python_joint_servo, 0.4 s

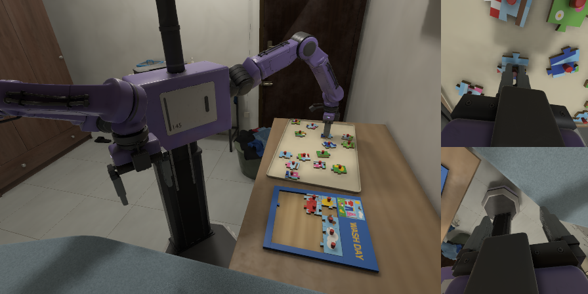R joints 155 63 42 127 86 104 -161, 381 -248 295, 0 0 -100, 0 -100 0, 94. L joints 149 59 -64 79 25 -44 -47, 164 735 29, 0 0 -100, 49 -87 1, 11. Torso joints 750. Base. Camera 858 -318 649, -75 43 -50, 53 84 -7
right.servo_j([2.711, 1.092, 0.731, 2.221, 1.495, 1.810, -2.807])
right.gripper.move(0.094)
left.servo_j([2.594, 1.037, -1.110, 1.382, 0.437, -0.766, -0.815])
left.gripper.move(0.011)
torso.move(0.750)
base.move(0.000, 0.000, 0.000)

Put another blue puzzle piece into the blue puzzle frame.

right.servo_j([2.710, 1.093, 0.730, 2.220, 1.494, 1.810, -2.808])
left.servo_j([2.646, 0.821, -1.127, 1.620, 0.461, -0.720, -0.785])
left.gripper.move(0.000)
